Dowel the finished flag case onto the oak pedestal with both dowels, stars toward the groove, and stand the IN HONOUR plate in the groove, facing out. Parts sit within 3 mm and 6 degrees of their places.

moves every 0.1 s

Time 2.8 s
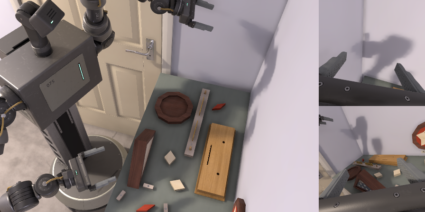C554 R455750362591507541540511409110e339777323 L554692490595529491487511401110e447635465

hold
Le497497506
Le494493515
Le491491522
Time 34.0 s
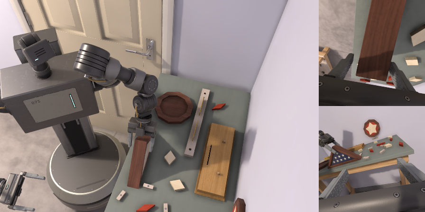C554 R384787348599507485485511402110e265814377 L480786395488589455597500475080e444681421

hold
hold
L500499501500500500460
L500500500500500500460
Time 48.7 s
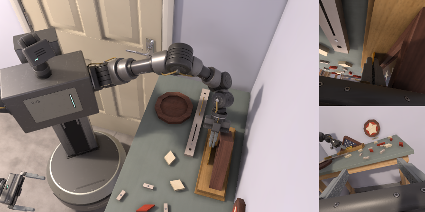C554 R384787348599507485485511402110e265814377 L558800404482578440596500471002e520710450

L500500500500500500511
hold
hold
hold
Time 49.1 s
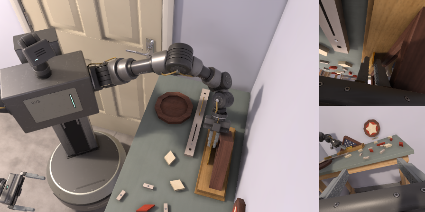C554 R384787348599507485485511402110e265814377 L558800404482578440596500471013e520710450

L500497502
L501491506
L503481511
L504472517499500500500
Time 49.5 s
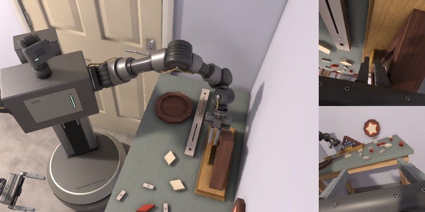C554 R384787348599507485485511402110e265814377 L559795407482578440596500471013e519708452

L499466522
L492464526
L486464526
L483467524
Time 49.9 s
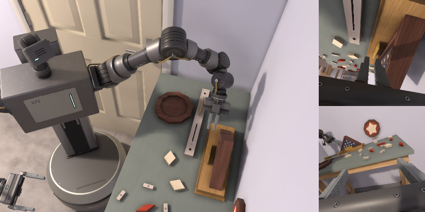C554 R384787348599507485485511402110e265814377 L556781417482577439596499471013e514698460

L485472520
L490481515
L494489509
L497496504
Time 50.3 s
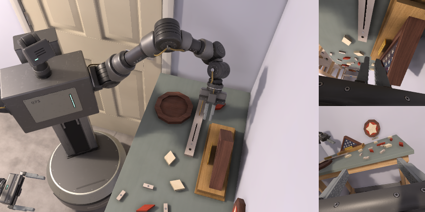C554 R384787348599507485485511402110e265814377 L552774423482577439596499471013e508691463

hold
L500500500
hold
hold
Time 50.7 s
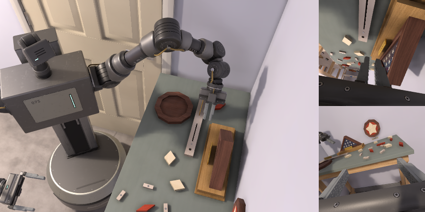C554 R384787348599507485485511402110e265814377 L552774423482577439596500471013e508691464

hold
hold
hold
hold
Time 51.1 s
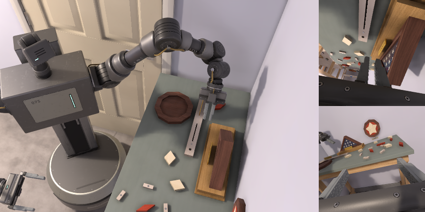C554 R384787348599507485485511402110e265814377 L552774423482577439596500471013e508691464

done
